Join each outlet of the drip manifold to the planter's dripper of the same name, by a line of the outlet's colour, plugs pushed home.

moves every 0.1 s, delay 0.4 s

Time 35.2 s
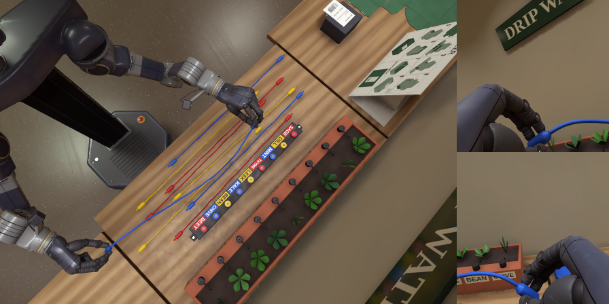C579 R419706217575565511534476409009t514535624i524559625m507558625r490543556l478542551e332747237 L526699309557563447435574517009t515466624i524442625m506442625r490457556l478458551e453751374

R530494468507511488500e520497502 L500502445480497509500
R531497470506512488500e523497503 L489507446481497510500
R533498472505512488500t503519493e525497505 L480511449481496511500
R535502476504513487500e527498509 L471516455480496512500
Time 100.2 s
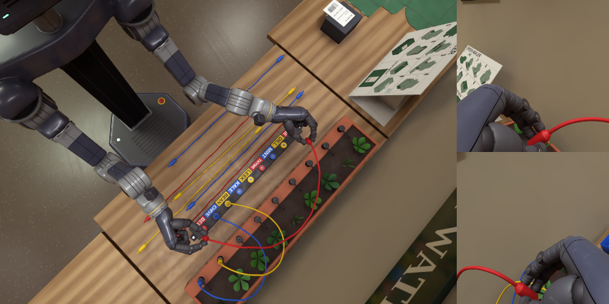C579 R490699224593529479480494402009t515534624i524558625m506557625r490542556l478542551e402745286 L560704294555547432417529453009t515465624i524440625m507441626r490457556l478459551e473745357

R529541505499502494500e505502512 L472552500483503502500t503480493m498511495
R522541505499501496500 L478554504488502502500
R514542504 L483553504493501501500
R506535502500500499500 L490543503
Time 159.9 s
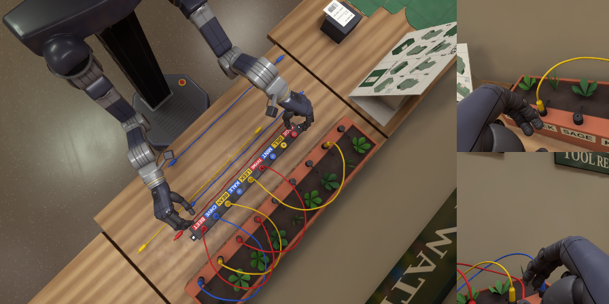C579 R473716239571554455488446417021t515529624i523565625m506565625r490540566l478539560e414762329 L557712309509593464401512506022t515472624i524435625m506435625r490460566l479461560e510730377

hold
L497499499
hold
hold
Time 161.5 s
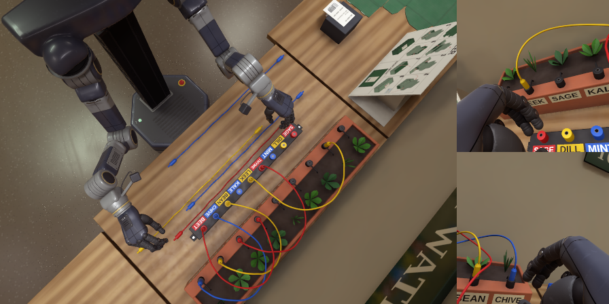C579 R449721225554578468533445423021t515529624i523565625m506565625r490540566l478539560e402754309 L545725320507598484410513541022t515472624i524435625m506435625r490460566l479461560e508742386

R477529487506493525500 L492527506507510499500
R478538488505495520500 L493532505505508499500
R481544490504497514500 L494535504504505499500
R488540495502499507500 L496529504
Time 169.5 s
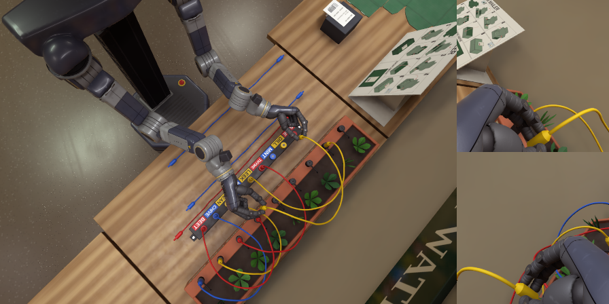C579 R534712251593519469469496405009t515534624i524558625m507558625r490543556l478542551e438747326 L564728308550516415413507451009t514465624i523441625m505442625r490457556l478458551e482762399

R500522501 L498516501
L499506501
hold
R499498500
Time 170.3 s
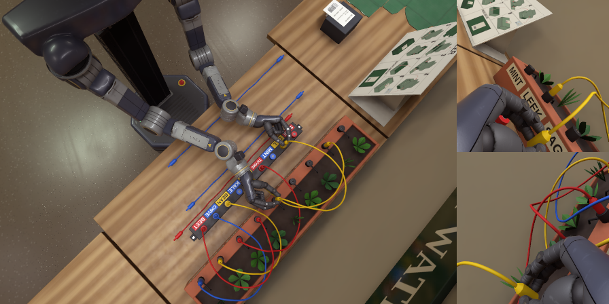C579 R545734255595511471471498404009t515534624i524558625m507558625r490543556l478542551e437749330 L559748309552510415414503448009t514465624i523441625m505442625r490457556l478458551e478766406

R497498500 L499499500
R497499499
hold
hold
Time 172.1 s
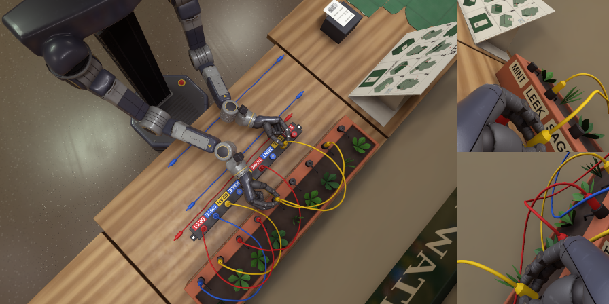C579 R545737255595511471471500404009t515534624i524558625m507558625r490543556l478542551e437750330 L558751309552510415414503448009t515465624i523441625m505442625r490457556l478458551e478766406

L500497500
hold
L500498500
R499500501 L500500500
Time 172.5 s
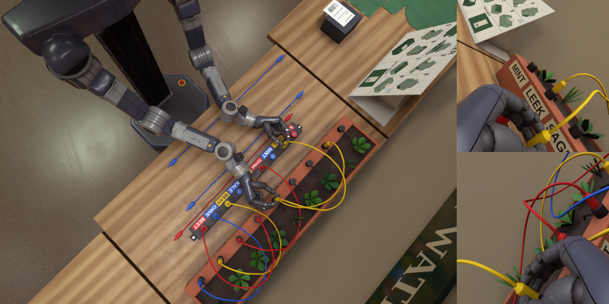C579 R545737255595511471471499404009t515534624i524558625m507558625r490543556l478542551e437750330 L558751309552510415415503448009t515465624i523441625m505442625r490457556l478458551e478766406

L500501501
L499502501
L499503501
hold
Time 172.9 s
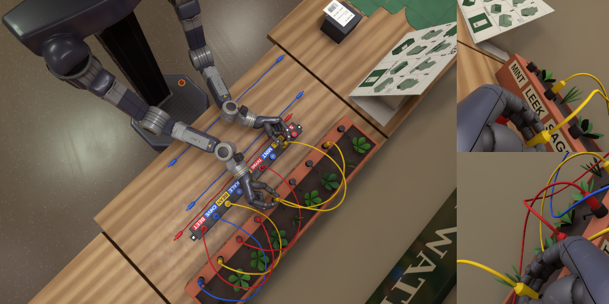C579 R545737255595511471471500404009t515534624i524558625m507558625r490543556l478542551e437750330 L559750309552510415414502448009t514465624i523441625m505442625r490457556l478458551e478766406

hold
R499502501499500500500t502522492i498489496m499489495 L499503501t502479492i499511496
R499504501t502524491 L499506501501500499500t502477491m500510495
R499507501498500500500 L499509501501500498500
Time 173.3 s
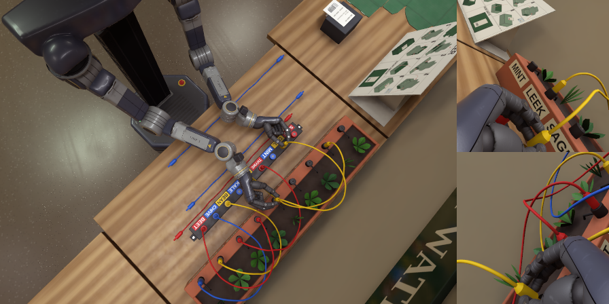C579 R545737255595511471471500404009t515534624i524558625m507558625r490543556l478542551e437750330 L559751309552510415414503448009t514465624i523441625m505442625r490457556l478458551e478766406

R499509500497500501500i497488496m498488495 L499511501502500498500
R499508500
hold
hold
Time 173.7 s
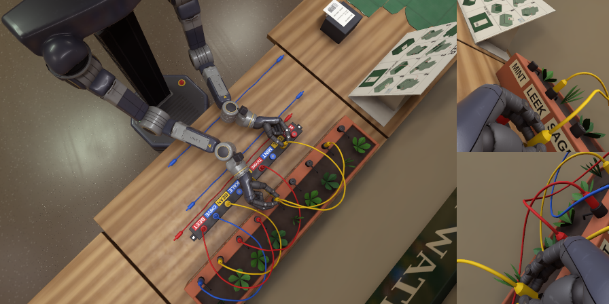C579 R544738255595510471471498404008t515535624i525558625m507558625r490543556l478542551e436750330 L558752309552510415414504448009t515465624i524441625m506442625r490457556l478458551e478766407

hold
hold
hold
hold
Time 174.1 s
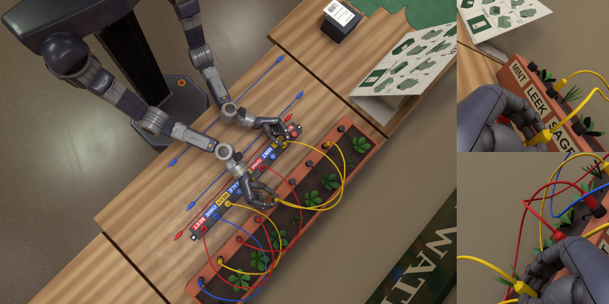C579 R544739255595510471471496404008t517536624i524560626m505558626r490543556l478542551e436750330 L558753309552509415415506448009t516465624i524441625m506442625r490457556l478458551e478766407

R500502501t500521492i497487495m500489495l500499501 L500503501t500489496i499506498m500506498
R499499501t499511496i498493497m500495497r500499502l501498502 L499500501t499500500i500501500m500501500
R499497501502499505500t498498499i499502499m501504499r500498507l501499505 L500497501504500503500t500501500i500498500m500498500
R500494500503498510500t498494501i500504500m501507500r500498506l501498505 L500493500509500506500t500502500i500497500m500497500
R501490499503497516500t498494501i500504500m501507500 L501490499514500510500t500503500i500496500m500496500
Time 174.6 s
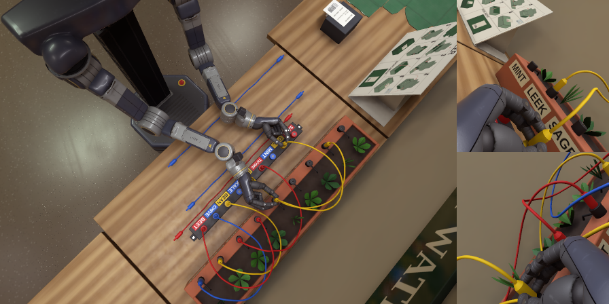C579 R544739255595510471471496404008t517536624i524560626m505558626r490543556l478542551e436750330 L558753309552509415415506448009t516465624i524441625m506442625r490457556l478458551e478766407

R501486499504495521500t498494501i500503500m501504501r500500502l500500502 L501488498518500513500
R502486499505494525500t500498500m500501500r500500502l500500502 L501487498521500514500
R503488500506493527500r500500502 L500488497523500515500m500499500r500501502l500501501
R503490501506493528500r500500502l500500502 L501491497523501516500t500501500i499500500m500499500r500502503l500501504
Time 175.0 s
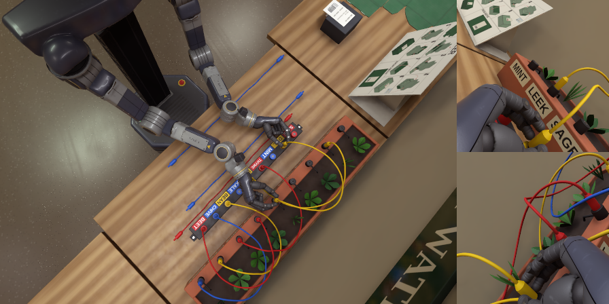C579 R544738255594522473473496404016t516532624i524563626m506563625r490541562l479540556e438749329 L559752309551521417414505449014t515468624i525438625m506439625r490457556l478458551e479765404

R503493500506493527500t500501500i500499500r500500502 L501494497523501516500r500504505l500501503
R502495499505495522500l501500501 L501496499519501513500r500502506l501501505
R500497500503496516500t500503500i500498500m500498500 L500497500513500509500t500498500i500502500m500502500r500501507l501502506
R499498501501498509500t500506500i500495500m500495500 L500498501507500505500t500495500i500506500m500506500l501501505
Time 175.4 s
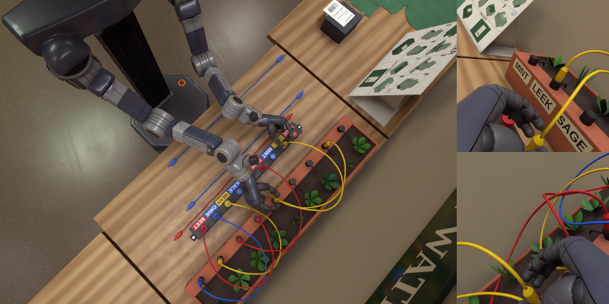C579 R545734254581557485484497401021t515529625i524565625m506565625r490540564l478539558e446736323 L559748308542557430413503450018t515470625i525436626m506437626r490457557l478459551e484757390

Ri500495500 L499498501503500502500t500495500
R499499501500500500500t500506500i500495500m500495500 Lt500495500i500506500m500506500
Rt500505500i500495500m500495500 Lt500495500i500506500m500506500
Rt500505500i500495500m500500499 Lt500495500i500506500m500501499
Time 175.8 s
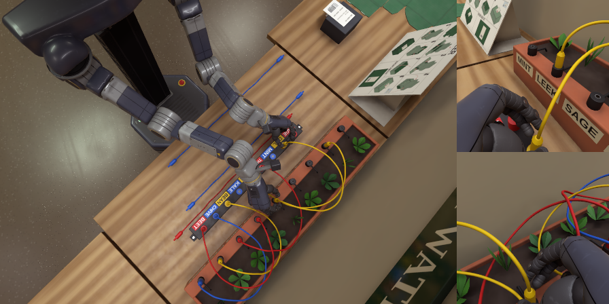C579 R546734255561579495492500400018t515530625i524563625m506564625r490540566l479540559e452723319 L559748308530579446413500451018t515470625i524437626m506437626r490460564l479461558e488749381

Rt500500499i500494500m500500499 Lt500497499i499506499m500503498
Ri500494500 Lt502479492i497510496m499512494r500500498l500500499
Rt501515495i499494497m500491497r500500499 Lt504464482i495518491m499520490r500500497l500500497
Rt503532486i496487493m499484493r500500497l500500498 Ll501500497
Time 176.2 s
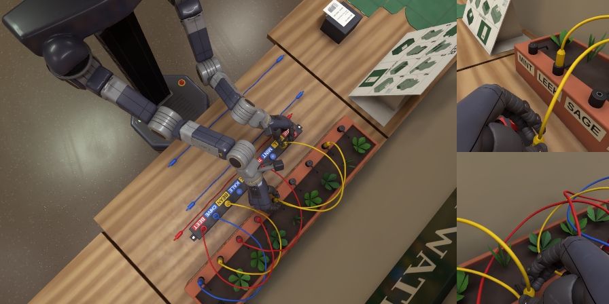C579 R546734254560580495491500400008t515536625i524557626m506560626r490540566l479540559e452723319 L559748308529580448413500451007t516465625i524444626m506442627r490460566l479461559e488749380

Rt504536483i496486492m499483492 Lt505463481i497519491m499521489r500500497
R499502501t504534483m499483492r500500497l501500497 L499504500t507460477i500522489m501522487r500500497l501499498
R499505500t504534483i497485493r500500497 L499507500t508457474i499524488m501524486l500500498
R500508500t504537480i496484492m498480491l501501498 L499509499t507459476i496522489m498524486r500500497l500500498
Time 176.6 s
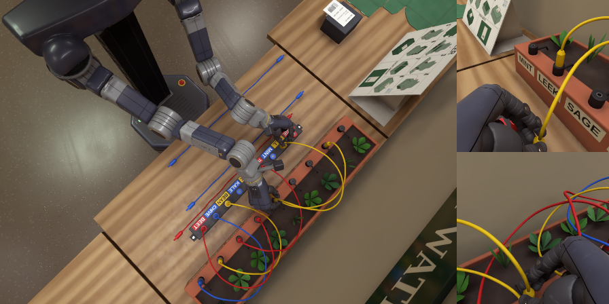C579 R546734255560580495491500400004t516537624i524552625m507559625r490541566l479539559e452723319 L559747308530580447413500451003t514463624i520446626m504443626r490460564l479461558e488749380

R501511501t505540476i496481490m497478489r500500497l500500498 L500512498t507459475i495523488m498525485l500500498
R501514502t505542473i495480489m498477487l500500498 L498516497t507458474m498526484r500499497l500499498
R501517504i494484491r500501497l500500498 L497518497t505462479i494521490m498524486l500499498
R500520505i495483491m500476487l500501498 L496518497t504467483i495518492m499522488
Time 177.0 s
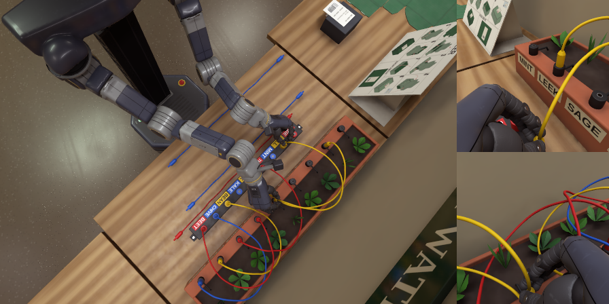C579 R545734255561579495492500400001t517540624i522553625m508560625r490540562l479540556e452723319 L559747308530579447413500451002t515461624i523446626m507443627r490460561l479460555e488749381

R498522504r500501498l500501498 L495520499t503472487i495515494m499519490r499498499l500499499
R498523501 L497522500t502477490i496513494m499517491r499498500l500499500
R498524499m499474486r500501498l500501498 L499523501
R499524498 L501523501t503476489i497516493m500518490r500500501l500501501
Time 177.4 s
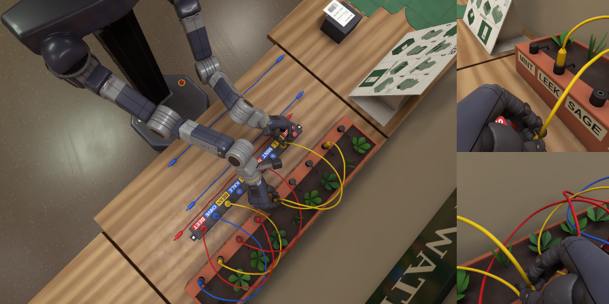C579 R545734256562579493491498400000t518543623i524550624m505562626r490541559l479540553e451725320 L559749308531579447413501451001t515460624i525447625m506442627r490459558l479460552e487750382

R501524496 L503522499t502475488m500519490
R502524497 L504521497t501474488
R503524499 L504520496t500477490i493516494m502505498r500500501l501500501
Lt499485494i493514495m501497502
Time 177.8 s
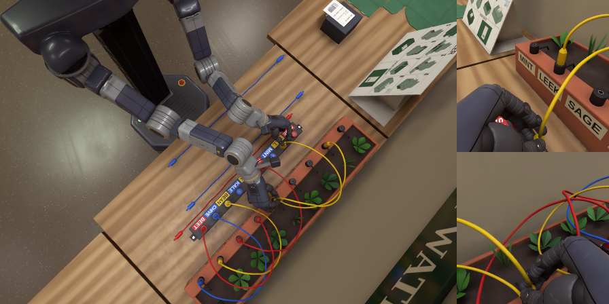C579 R545735256563578493492497400000t517543623i523551624m506562626r490542557l478541551e451726320 L558749309532577445413501451002t517460624i526445626m505442627r490458558l478459552e487751383

R500524500 L504519501t499492497i494512496m501495503r500500501
Lt499498500i496510497m501493504r500501502l500500501
Lt499500500i496510497r500501502l500501502
hold
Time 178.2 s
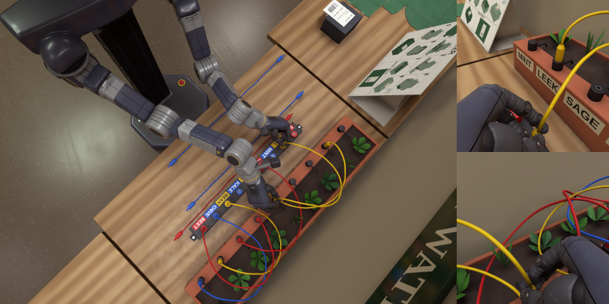C579 R545735256563578493492498400000t517543623i523550624m506562626r490542556l478542551e451725320 L557750307531578445412501452000t518454622i527442627m505458619r490458559l478460553e487750382

hold
R500521498 Lr500500502l501500502
R501519497
R502521498
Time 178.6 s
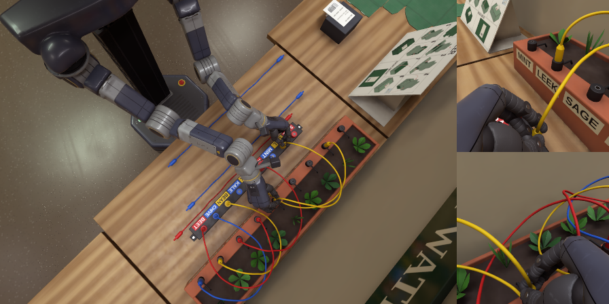C579 R545735256563578493492498400000t517543623i523550624m506562626r490542556l478542551e451725320 L557750307531578445412501452000t518456622i527442627m505456621r490459561l478460555e487751382

R503525500
R503528502
R501530504
R499529503
R498530503
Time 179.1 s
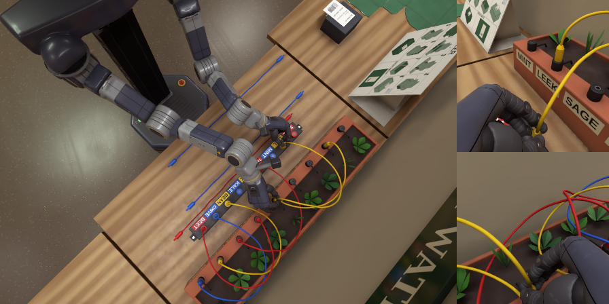C579 R546735255562578493492498400000t517543623i523550624m506562625r490542556l478542551e452724320 L557750307531578445412501452000t518456622i527442627m505456620r490459563l479460557e487751382

R497530501
R497530498
R498530497
R500530497
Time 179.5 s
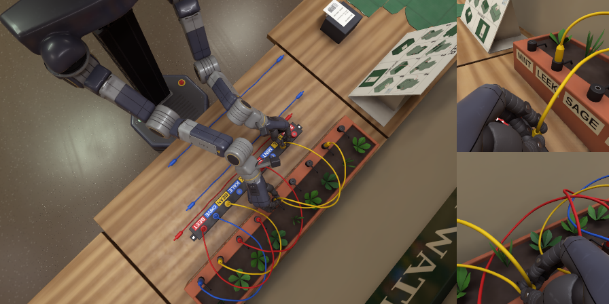C579 R546735256563577492492497400000t517544623i523551624m506563626r490542556l478542551e451726320 L557750307531578445412501452000t518456622i527442627m505456620r490459563l479460557e487751382

R502530498
R502530499
R501530500
R499530500
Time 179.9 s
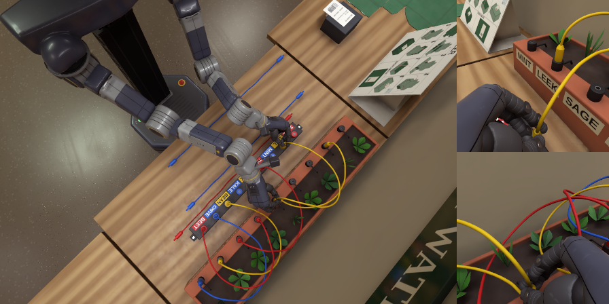C579 R546735256563577492492497400000t517543623i523551624m506563625r490542556l478542551e451726320 L557750307531578445412501452000t518456622i527442627m505456620r490459563l479460557e487751382

hold
R499530500
hold
hold
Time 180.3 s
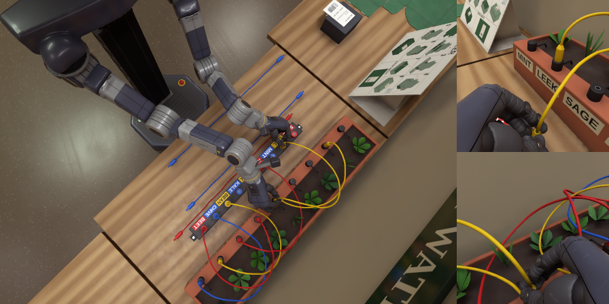C579 R546735256563577492492497400000t517543623i523551624m506563625r490542556l478542551e451726320 L557750307531578445412501452000t518456622i527442627m505456620r490459563l479460557e487751382

R499514500t504535479i496485492m499476489r499501500l500500501 L501509501t498499500i497508497m501493503
R499500501t501517491i498496497m500486494r499500503l501499503 L499499501t498506501i498502498m501487504r500501501l500500501
R495488501t498494500i501509501m500498499r500498508l501498507 L497489504t498513502i498496499m501482505r500500502l500500502
R489476502t498486502i500514502m501502500l500498504 L496477510500500500500t498515502i499493499m501480505r500500502
R477458502499499499500t498483502i501515502r500499503l500499502e496498492 L495460518499502497500i498496498m501479505r500500502
